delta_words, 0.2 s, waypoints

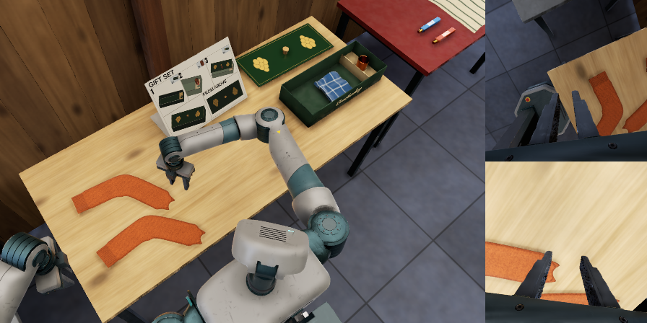R -189 1352 658, 0 100 1, 93 0 -37, 50. L -442 1110 243, 0 100 0, -38 0 92, 22. Base. Camera 1435, 4 87 49, 100 -4 0

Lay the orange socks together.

R away 1 tipaway 0 L away 1 tipaway 0 B495580473
